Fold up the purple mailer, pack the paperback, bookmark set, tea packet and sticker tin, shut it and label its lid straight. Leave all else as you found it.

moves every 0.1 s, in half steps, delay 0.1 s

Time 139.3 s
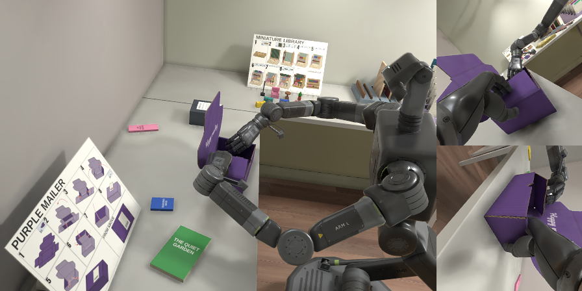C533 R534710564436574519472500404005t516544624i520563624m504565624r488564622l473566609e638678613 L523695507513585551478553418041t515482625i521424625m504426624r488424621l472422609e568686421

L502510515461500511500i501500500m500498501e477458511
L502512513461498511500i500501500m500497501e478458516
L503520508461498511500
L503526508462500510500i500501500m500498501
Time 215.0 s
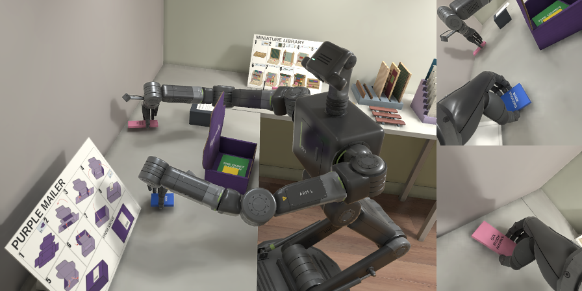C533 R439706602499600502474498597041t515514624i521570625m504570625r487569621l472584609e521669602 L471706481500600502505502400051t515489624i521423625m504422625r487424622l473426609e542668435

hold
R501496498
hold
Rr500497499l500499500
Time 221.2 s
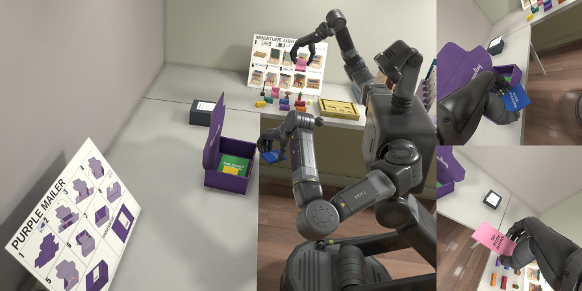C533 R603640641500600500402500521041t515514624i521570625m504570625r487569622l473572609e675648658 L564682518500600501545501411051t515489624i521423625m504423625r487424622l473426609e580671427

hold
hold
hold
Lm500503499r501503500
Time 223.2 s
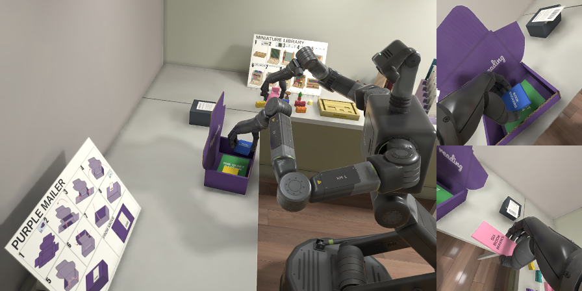C533 R571674608498600500403498523041t515514624i521570625m504570625r487569622l473572609e644663651 L538689541499600501593501465051t515489624i521423625m504423624r488424622l473426609e570670458

R462540456 L470530525499474502500
R478522473 L482550514500484500500
L495566503e508530499
L501570498e511532488
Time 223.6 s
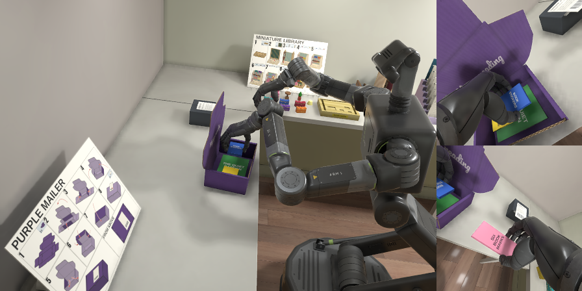C533 R565679602498600500403498523041t515514624i521570625m504570625r487569622l473572609e638667648 L533699544499600500597501477051t515489624i521423625m504423624r488424622l473426609e571674463

L503560497
R501496498 L503544497
L501530498
L501514498
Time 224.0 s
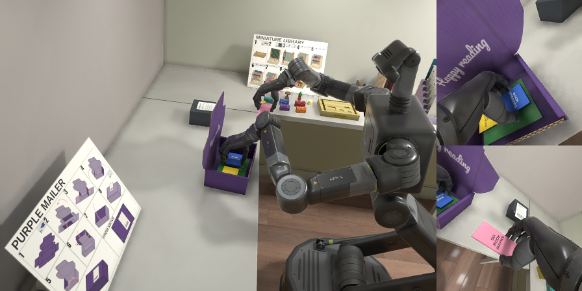C533 R565679602498600500403498523041t515514624i521570625m504570625r487569622l473572609e638667648 L533709544498600500597502476051t515489624i521423625m504423624r488424622l473426609e573679462

Lt502481498r500504499
hold
Rt499519497i499490498m501494498r501497499
hold
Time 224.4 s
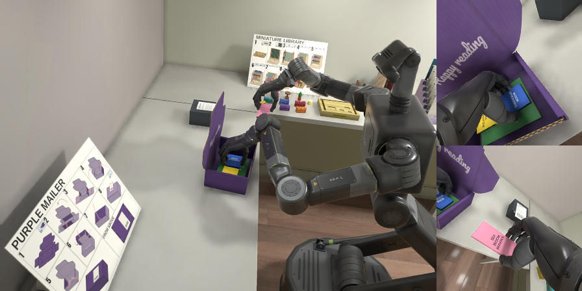C533 R566679602498600500403498523041t515514624i521570625m504570625r487569621l473572609e638667648 L533709544498600500597502476051t515489624i521423625m504423624r488425622l473426609e573679462

Lt500490499i500506499m500501499r500502500
Lt499500500i500501500m500500501r500500501
Lt500501500i500499500m500499500r500499500l500499500
Lt500501500i500498500m500498500r500498500l500498500
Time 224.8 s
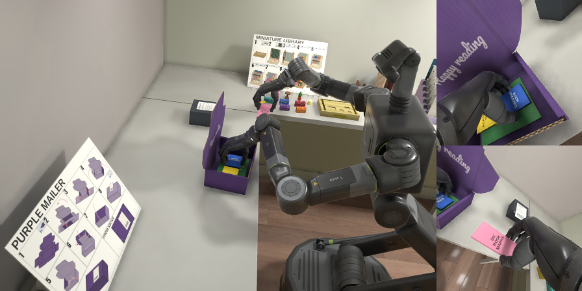C533 R565679602498600500403498523041t514514624i521570625m505570625r488569621l473572609e638667648 L533710544498600500597502476054t515491624i521422626m504422625r488424622l473425609e573679462

Lt500502500i500498500m500497500r500497499l500497500
Lt500503500i500497500m500497500r500497500l500496500
Lt500507500i500491500m500492500r500489500l500488500
Ll500487499
Rt501519497i499491498m500495498r500498500 Lt500504500m500495501l500491499
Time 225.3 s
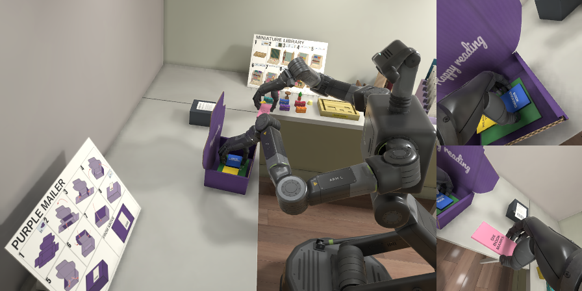C533 R565679602498600500403498523041t514514624i521570625m505570625r488569621l473572609e638667648 L533710544498600500597502476065t515496624i521415626m504416625r488415622l472415610e573680462

Lt500499500m500498501
Lt500497500
hold
R492490491500498500500 L501492498
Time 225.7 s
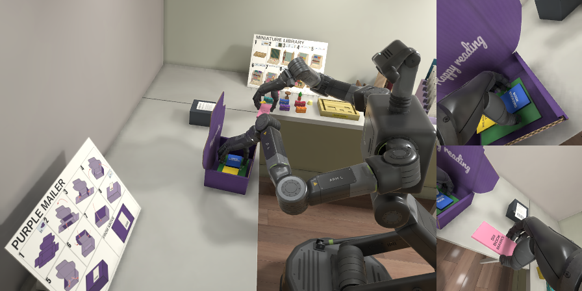C533 R566679602498600500403498523041t514514624i520570625m504570625r487569622l473572609e638667648 L533710544498600500597502476069t515496624i521412626m504412625r488411622l472410609e573680462

R476476479500494500500e467488487 L501480498t500498500
R454460465500488500500e443480474 L500462497t500499500
R437448453502482501500 L500446497
R428440445502478501500 L501430496
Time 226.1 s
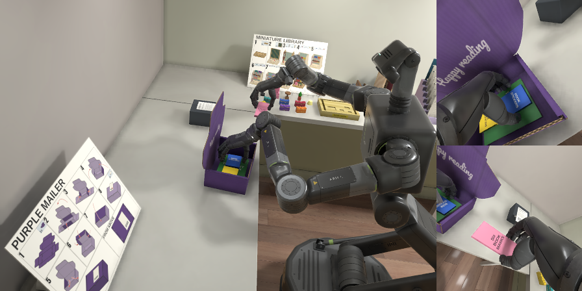C533 R559674598498600500402498518041t514514624i520570625m504570625r487569622l473572609e628663643 L533705544498600500597502476067t515494624i521412626m504412625r488411622l472410609e572677462

R428436442500478500500 L501416490503500500500
R432434438500482500500 L498406475510498498500e490458481
R439434433500488503500 L494408449521496494500
R444434424 L493410430528496493500
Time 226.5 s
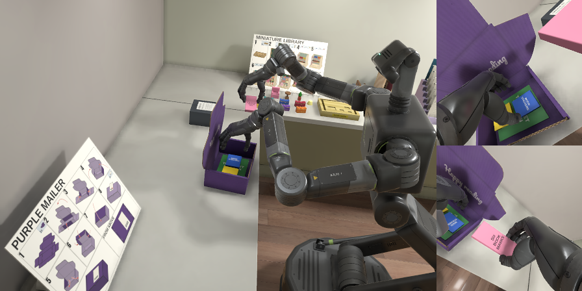C533 R544662586499600500400499504041t514514624i520570625m504570625r487569622l473572609e613655631 L533688541499600505597502477067t515494624i521412626m504412625r488411622l472410609e570669459

R451440417 L490416420532496491500
R462466416500506500500 L490422417532492494500
R473506418500510500500 L489428413531486495500
R484546422500512500500 L488432410528482495500
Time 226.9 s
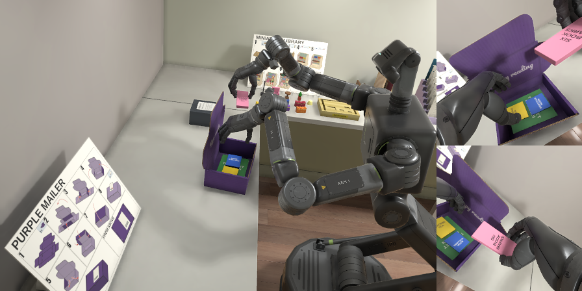C533 R534653569499600500400499505041t514514624i520570625m504570625r487569622l473572609e602649616 L531671526503596527598502482067t515494624i521412626m504412625r488411622l472410609e573668443

R491572428500512503500 L488440407527478497500
R496586435500514503500e485540466 L481448409527480497500e528496432
R497588436499512502500 L471460418527484497500
R497588436499512502500e486530464 L453476429527496494500
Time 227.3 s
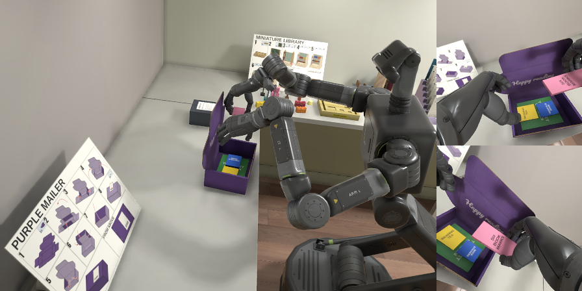C533 R532668554498600501401498514041t514514624i520570625m504570625r487569622l473572609e598656608 L527659508500589546600502496067t515494624i521412626m504412625r488411622l472410609e579668429

R496590435500512500500e488522463 L434494442525510496500
R496578444500512500500e486520461 L419508453525520496500
R498564453500510500500e490526462 L412516460525524498500
R501544469e494522471 L417520467524524497500
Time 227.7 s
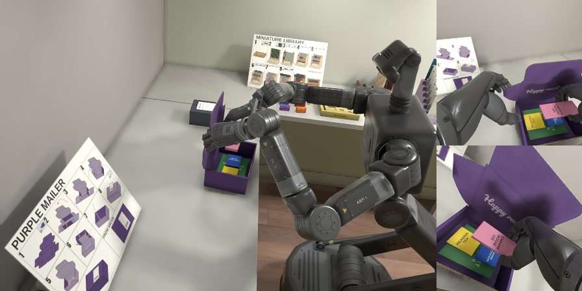C533 R531685542498600501402498522041t514514624i520570625m504570625r487569622l473572609e596661601 L513659496508579561599499489067t515494624i521412626m504412625r488411622l472410609e581671427

R502518486499502502500e498510485 L430514473520520499500
L455508485513512501500
L481502494
hold
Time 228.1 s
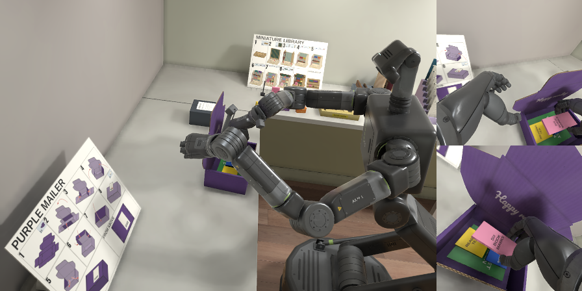C533 R531690539498600501403498523041t514514624i520570625m504570625r487569622l473572609e596663599 L500662492517571569597500476067t515494624i521412626m504412625r488411622l472410609e578671431

R502496501 L503496500500500500500
hold
hold
hold
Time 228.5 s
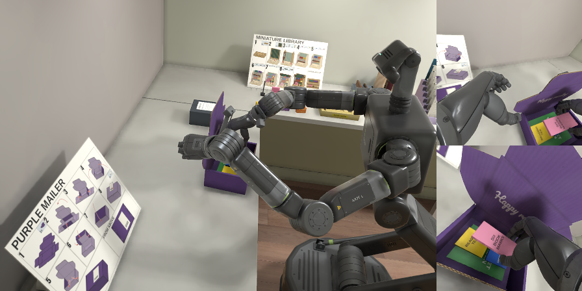C533 R531689539498600500403498523041t514514624i520570625m504570625r487569622l473572609e595662599 L500662491517570569597500476067t515494624i521412626m504412625r488411622l472410609e578671431

L503498503
R503498503 L502498504
R503498505 L502498507
R503498505
R505496504
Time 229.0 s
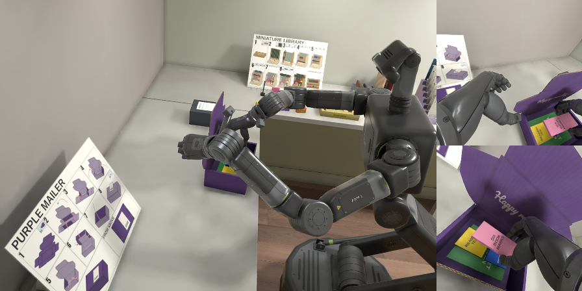C533 R531689539498600501403498523041t514514624i520570625m504570625r487569622l473572609e596663599 L500662492517570569597500476067t515494624i521412626m504412625r488411622l472410609e578671432

hold
hold
R502518501
R500538503
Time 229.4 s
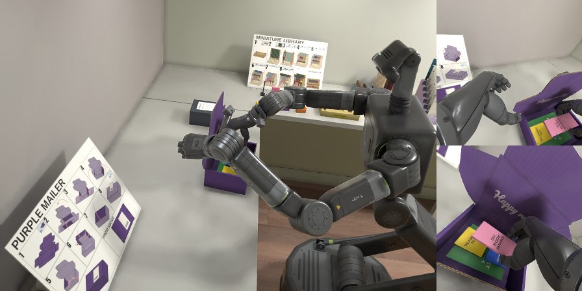C533 R531689539498600500403498523041t514514624i520570625m504570625r487569622l473572609e596663600 L500662492517570569597500476067t515494624i521412626m504412625r488411622l472410609e578671432

R499554504
R499554504
R500550503
R500538503500498500500
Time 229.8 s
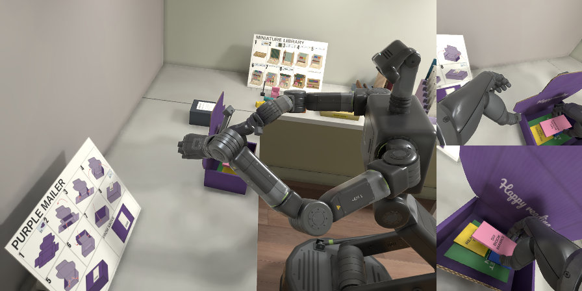C533 R531701540498600500403498523041t514514624i520570625m504570625r487569622l473572609e597670600 L500662492517570569597500476067t515494624i521412626m504412625r488411622l472410609e578671432

R502528501
R502520501
R503512500
Rt501519497i501491498m500496499r500497499
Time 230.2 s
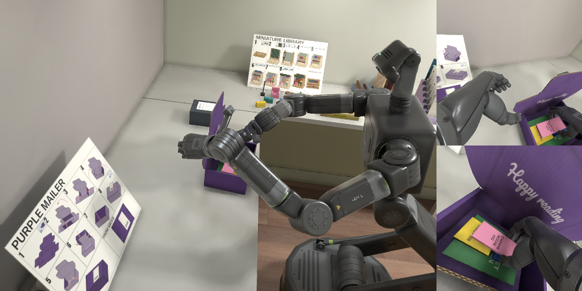C533 R530707540498600501403498523041t514514624i520570625m504570625r487569622l473572609e598672600 L500662492517570569597500476067t515494624i521412626m504412625r488411622l472410609e578671432

hold
R502498501
hold
Rt501509499i500495499m500498499r500499500
Rt499500500i499500500m500499500r500500501
Rt500499500i500501500m500501500r500501500l500501500
Rt500499500i500502500m500502500r500502500l500502500
Rt500499500i500502500m500503500r500503499l500503500
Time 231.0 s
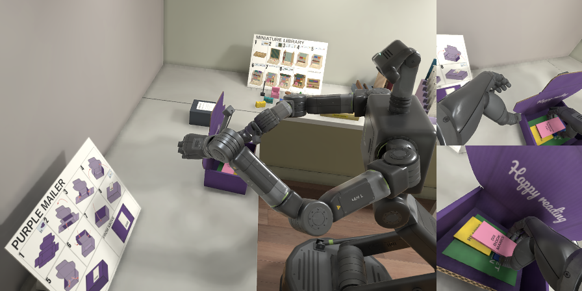C533 R530707540498600500403498523045t514512624i521572626m504572625r487571622l473573609e598672600 L500662492517570569597500476067t515494624i521412626m504412625r488411622l472410609e578671432

Rt500498500i500503500m500503500r500503500l500504500
Rt500493500i500511500m500511500r500512500l500510500
Rt500495500
Rt501499500r500509500
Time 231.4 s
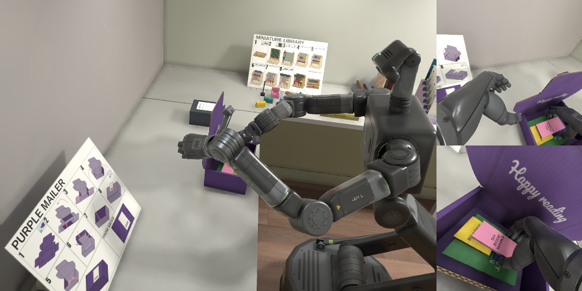C533 R530707540498600500403498523059t514507624i521581626m504581625r487581622l473582609e598672600 L500662492517570569597500476067t515494624i521412626m504412625r488411622l472410609e578671432

Rt501503500l500504500
hold
hold
R503490503e497490500
R503478503e494482500
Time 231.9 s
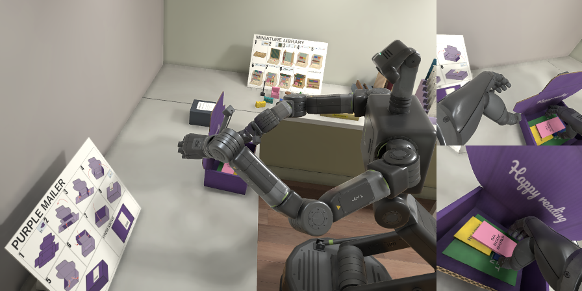C533 R530706540498600501403498523059t515510624i521583626m504584625r487584622l473586609e598672600 L500662492517570569597500476067t515494624i521412626m504412625r488411622l472410609e578671432

R504458501
R508440499
R510424498
R513422498
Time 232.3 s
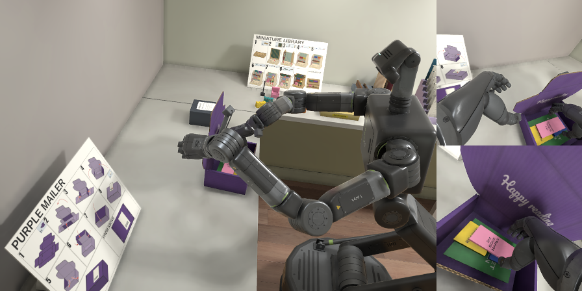C533 R531696539498600500403498523059t515510624i521583626m504584625r487584622l473586609e597666601 L500662492517570569597500476067t515494624i521412626m504412625r488411622l472410609e578671432

R510438498
R506466500
hold
hold
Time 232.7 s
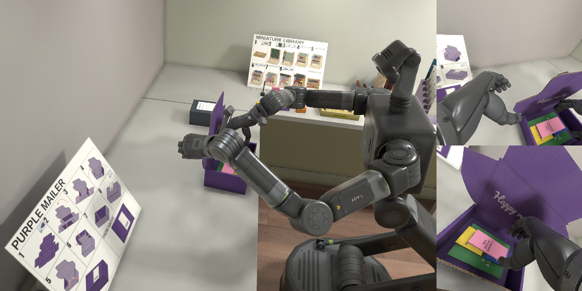C533 R532688539498600501403498523059t515510624i521583626m504584625r487584622l473586609e596662600 L500662492517570569597500476067t515494624i521412626m504412625r488411622l472410609e578671432

hold
R504468501496498502500t500504500i500497500m500497500r500497500l500497500 L507496501500498500500t500497500i500502500m500503500r500502500l500504501
R507436498492494501500t500509500i500492500m500492500r500492500l500492500 L510496501t500492500i500508500m500508500r500508500l500510500
R508404497487492502500t500503500i500496500m500495500r500494500l500494500e498456509 L508496499499498502500t500488500i500511500m500512500r500512500l500513500
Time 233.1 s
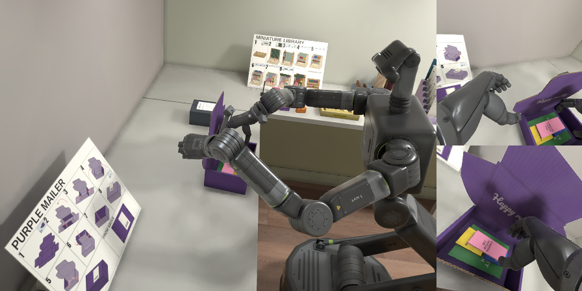C533 R532682539497600498402498521052t515513624i521580626m504580625r487581622l473582609e595660600 L501662492516570569597500477061t515491624i521415626m504416626r488414622l473415610e579671431

R507390498485490502500t500506500i500498500m500499500r500494500l500495500e498436511 Lt500488500i500512500m500512500r500512500l500510500
R500380500482496503500t500501500i500498500m500498500r500498500l500499500e501422511 Lt500491500i500505500m500505500r500505500l500504500
R493380502482506503500t500504500i500495500m500495500r500495500l500496500e502414501 Lt500498500i500505500m500504500r500505500l500503500
R486380504483516504500t500504500i500495500l500496500e502412489 Lt500498500
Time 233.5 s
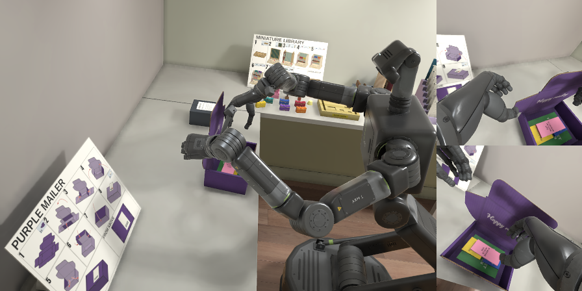C533 R532659538496599486402499519043t515517624i521576626m504576625r487575622l473578609e595645602 L501662492516571569597500477039t515480624i521425626m504426626r488425622l473425609e579671431

R478382507483522504500i500496500m500496500e501420474 Lt500498499i500503499
R464398514482520503500t500504500i500497500m500499500e501440472 Lt500499500i500501500
R449420522480512504500t500510498i500494499m500497499 Lt500497500i500502500m500502500
R434454530479496506500t500501500i500499500m500499500 Lt500493499i500505499m500503499
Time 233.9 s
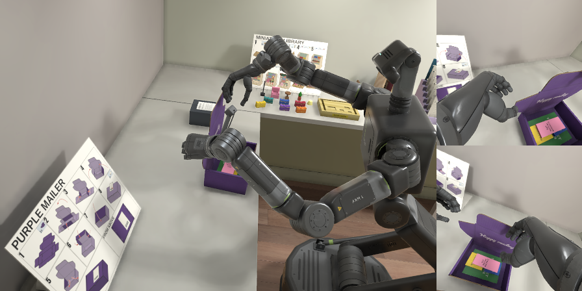C533 R524638540492596474405500531032t515524624i521570625m504572625r487573622l473575609e596632597 L501662492516571569597500477035t515478624i521428625m504428626r488428622l472426609e579671431

R427484532479484506500i500501500 Lt500499500i500501500m500500499
R445516521485486505500 Lt500502500i500498500m500499500
R469538502492492503500
R489548485
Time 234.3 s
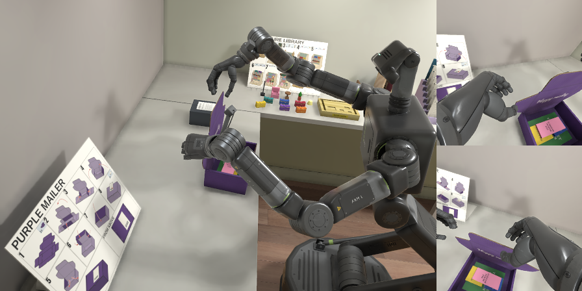C533 R513640543492593463403501523034t515523624i521571625m504572625r487572622l473574609e595635597 L501662492516571569597500477034t515477624i521429625m504429625r488428622l472426609e579671431

R497548482
R502532489
hold
hold
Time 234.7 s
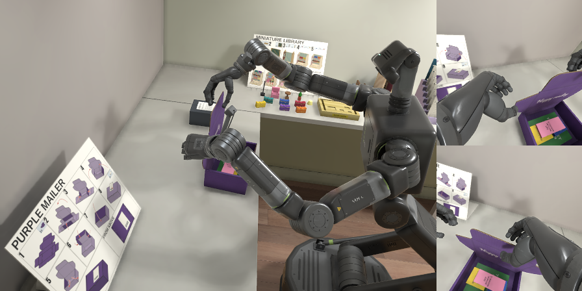C533 R512646540492593463403500523034t515522624i521571625m504572625r487572622l473574609e594640597 L501662492516571569597500477034t515478624i521428625m504428625r488428622l472426609e579671431

hold
hold
Rt500505500i500495500m500495500r500494500l500496500
hold
Ri500495500m500495500r500494500l500495500
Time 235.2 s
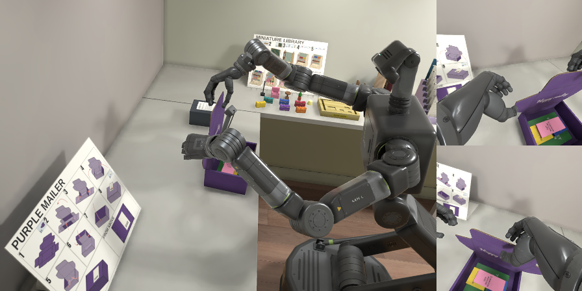C533 R512646540492593463403500523027t515526624i521568625m504568625r487568622l473571609e594640597 L501662492516571569597500477034t515478624i521428625m504428625r488428622l472426609e579671431

Rt500504500i500495500m500495500r500494500l500495500
Rt500504500i500495500m500495500r500494500l500495500
Rt500504500i500495500m500495500r500494500l500495500
Rt500504500i500495500m500495500r500494500l500495500
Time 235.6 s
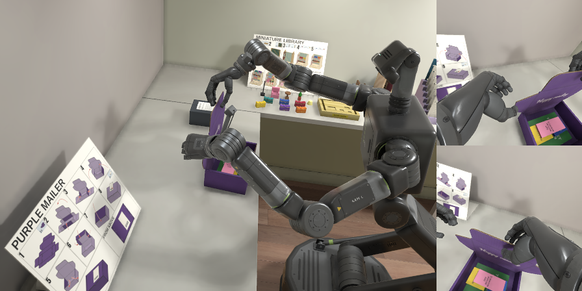C533 R512646540492593463403500523016t516530624i521562625m504562625r487561622l472566609e594640597 L501662492516571569597500477034t515478624i521428625m504428625r488428622l472426609e579671431

Rt499504500i500495500m500495500r500494500l500495500
Rt499504500i500494500m500495500r500494500l500495500
Rt500504500i500494500m500495500r500494500l500494500
Rt500505500i500494500m500495500l500494500
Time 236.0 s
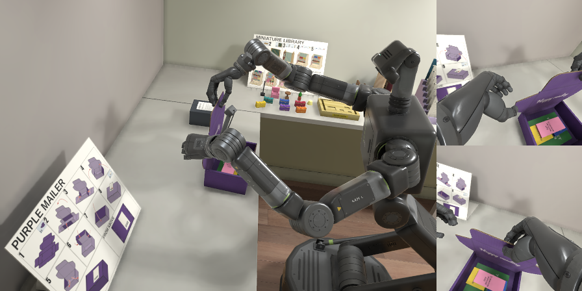C533 R512646540492593463403500523005t515535624i521555626m504556626r487554622l472559609e594640597 L501662492516571569597500477034t515478624i521428625m504428625r488428622l472426609e579671431

Rt500505500i500495500m500495500l500494500
Rt500501500i500498500m500498500
Rt500504498i500497498m500499499r501497499l500494500
Rt501509496i500495497m500499498
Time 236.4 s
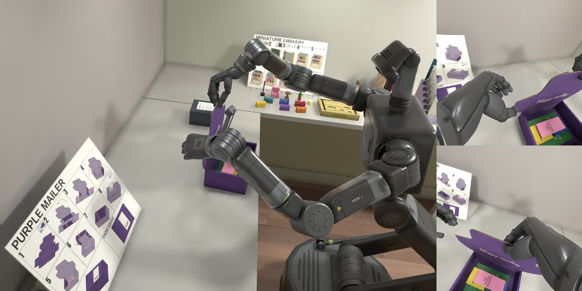C533 R512646540492593463403500523001t515536625i521551626m504552626r487552622l472552610e594640597 L501662492516571569597500477034t515478624i521428625m504428625r488428622l472426609e579671431

Rt501513495i500496497m500498498
Ri500498498
Ri500497498l501499499
hold
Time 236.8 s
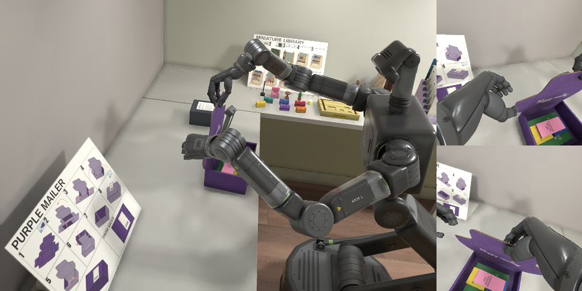C533 R512647540492593463403500522000t515537624i521551625m504552624r488551622l472550610e594640597 L501662492516571569597500477034t515478624i521428625m504428625r488428622l472426609e579671431

Rt501511497
hold
Ri499495498
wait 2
R506498502503500508500
R511498499506500521500t502511496
R517500499508502533500
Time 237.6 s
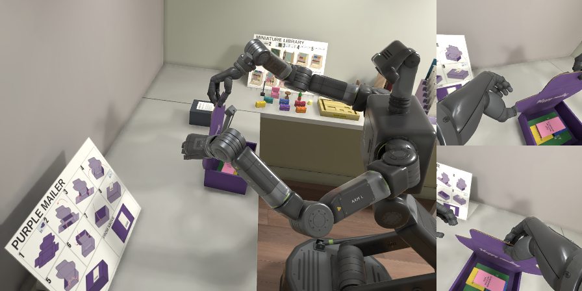C533 R512647540488593465403496522000t515537624i521551625m504552624r488551622l472550609e595642599 L501662492516571569597500477034t515478624i521428625m504428625r488428622l472426609e579671431

R521502497508502536500m500498499e514526544
R521504497508500536500
R521506497508500536500
R521508497508500536500
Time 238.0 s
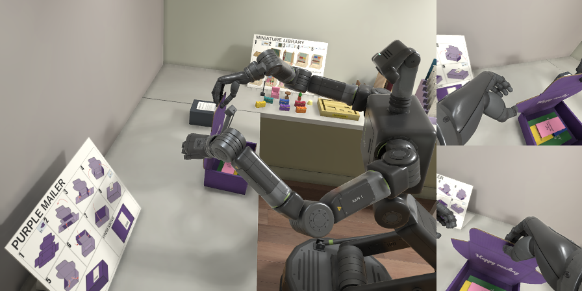C533 R515647539465589470407470521000t516538624i521552625m504552624r488551622l472551609e598647608 L501661492516571569597500477034t515478624i521428625m504428625r488428622l472426609e579671431

R521510497509500535500
R521512497509502535500t500509497l501498499
R521516497508502536500
R521520497508500536500
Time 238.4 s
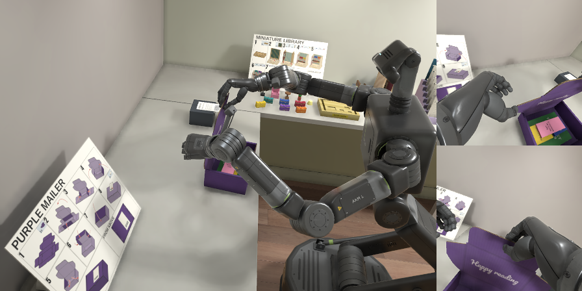C533 R518647539443578475418446519000t516539623i521553626m504552624r488550622l472551609e600654613 L501662492516571569597500477034t515478624i521428625m504428625r488428622l472426609e579671431

R521524497508500536500e512540516
R518528497509502535500t499508498i499491497m500497499l501498499
R515534498509502535500
R514540499508502533500
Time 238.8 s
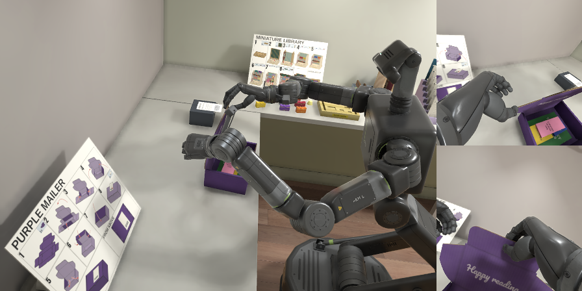C533 R522649538424562479435425514000t517540623i521555626m504552625r488550622l472552609e603661616 L501662492516571569597500477034t515478624i521428625m504428625r488428622l472426609e579671431

R511544499508502533500t500508497i499491496m501498499r500498499l500498500
R508546499507502535500e514556502
R506546500507502535500
R506542500508502536500
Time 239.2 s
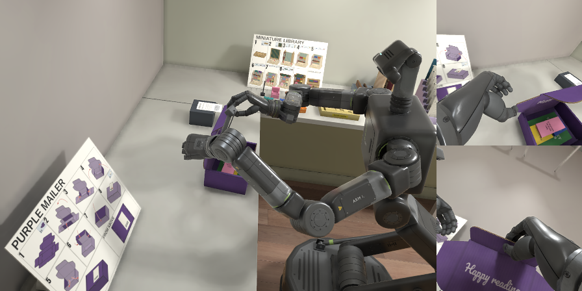C533 R525654537411542482456411510000t516540623i521553625m504553625r487552623l472552610e606672617 L501662492516571569597500477034t515478624i521428625m504428625r488428622l472426609e578672431

R506540500508502536500i500494498l501497499
R504540501507500535500
R500542503507500535500e514540491
R495542503507500535500e509532487
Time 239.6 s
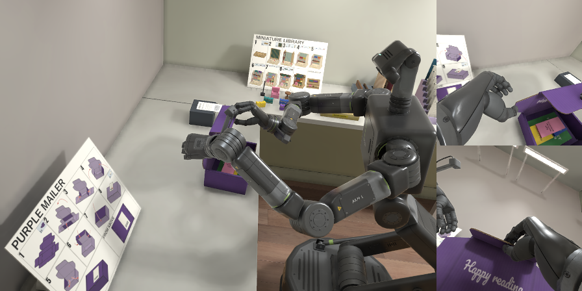C533 R526660537403518484481402504000t516538624i521552625m504553625r487553623l472552610e609681617 L501662492516571569597500477034t515478624i521428625m504428625r488428622l472426609e579671431

R492540503507500535500t501511497i499496499m500498499l500498499e505528483
R493534502506500527500
R496520502504500514500
hold
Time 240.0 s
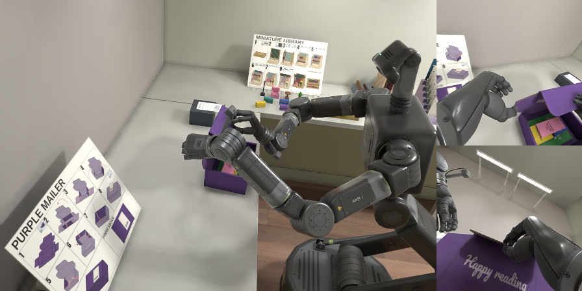C533 R525665537401497484503400499001t515537624i521552625m504554625r487554623l472552610e610685614 L501662492516571569597500477034t515478624i521428625m504428625r488428622l472426609e579671431

hold
R502492501493500486500t502509497i500498499r501495498l501499500
R504480501491500474500t501503499i500499500m500499500r500498499
R507472501491500468500t500499500i500501500m500501500r500501500l500501500
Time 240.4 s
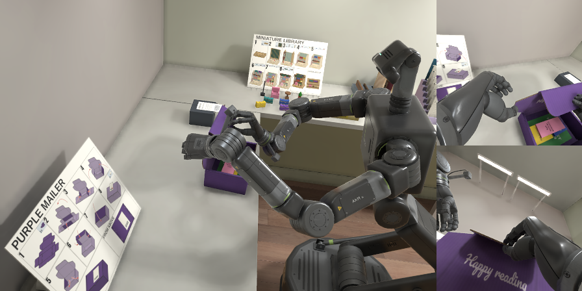C533 R525664537401501484499400500001t515537624i521552625m504554625r487554623l472552610e610684615 L501662492516571569597500477034t515478624i521428625m504428625r488428622l472426609e579671431

R507466501491502468500t500499500i500501500m500502500r500502500
R507460501491502465500t500498500i500502500m500502500r500502500l500502500e488468505
R507454501490500462500t500497500i500503500m500503500r500503500l500503500e483456507
R516452506490500462500t500494500i500509501m500506500r500507500l500506499e486452509
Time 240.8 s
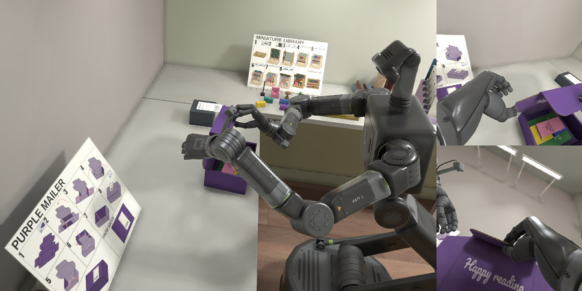C533 R527658537404524484475403506005t515536624i521555626m504556625r487557623l472554610e608678617 L501662492516571569597500477034t515478624i521428625m504428625r488428622l472426609e579671431

R528450511491500465500t500490500i500513499m500511500r501509499l500515500e489452512
R538450517491500465500t500488500i500514500m500512500r501513499l500517500e494450519
R541454526492500464500t500492500i500510499m500510500l500512500e499448523
R532462533486496464500i500505500l500506499e509456529
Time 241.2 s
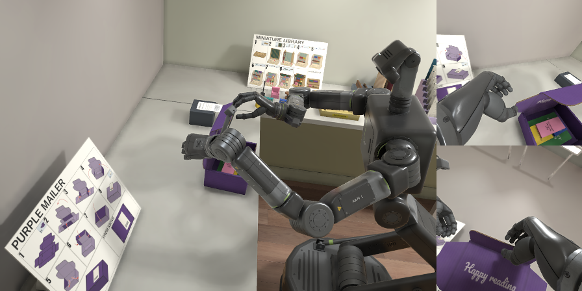C533 R532649539413546482451413512029t515524624i521569626m504568625r488569622l472570610e607668620 L501662492516571569597500477034t515478624i521428625m504428625r488428622l472426609e579671431

R518472543482494466500e518466537
R507480549478492467500e524474540
R504482554478492467500
R498484554480492469500
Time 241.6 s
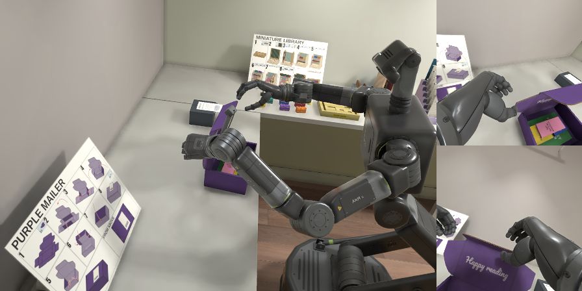C533 R536645547428563471432430519034t515522624i521572625m504572625r488572622l472574609e611662628 L501662492516571569597500477034t515478624i521428625m504428625r488428622l472426609e579671431

R492488554478494470500
R484494558477496469500
R478498561477496469500
R476504561478494467500
